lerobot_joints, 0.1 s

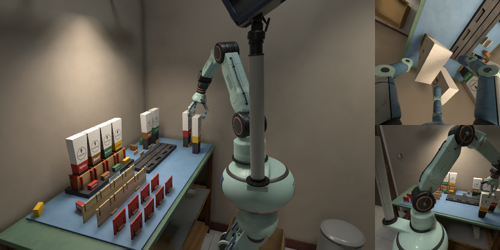R joints 54 26 93 19 52 -64, 363 -414 279, 21 1 -98, 98 0 21, 92, tips 0 -54 147, 47 27 147, -47 27 147. Torso joints 303. Base. Camera -99 1122 693, 31 -91 -29, -95 -32 1
{"j1.pos": 53.5, "j2.pos": 25.9, "j3.pos": 93.1, "j4.pos": 18.9, "j5.pos": 52.0, "j6.pos": -64.2, "grip.pos": 65, "thumb_x.pos": 0.0, "thumb_y.pos": -54.2, "thumb_z.pos": 146.6, "index_x.pos": 46.6, "index_y.pos": 27.0, "index_z.pos": 146.7, "middle_x.pos": -46.6, "middle_y.pos": 27.0, "middle_z.pos": 146.6, "t1.pos": 303.2, "forward.pos": 0.0, "left.pos": 0.0, "turn_left.pos": 0.0}

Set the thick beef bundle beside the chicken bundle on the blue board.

{"j1.pos": 53.8, "j2.pos": 24.3, "j3.pos": 91.8, "j4.pos": 18.3, "j5.pos": 55.0, "j6.pos": -63.4, "grip.pos": 66, "thumb_x.pos": 0.0, "thumb_y.pos": -54.7, "thumb_z.pos": 146.6, "index_x.pos": 47.3, "index_y.pos": 27.5, "index_z.pos": 146.6, "middle_x.pos": -47.2, "middle_y.pos": 27.5, "middle_z.pos": 146.6, "t1.pos": 303.2, "forward.pos": 0.1, "left.pos": 0.0, "turn_left.pos": 0.0}
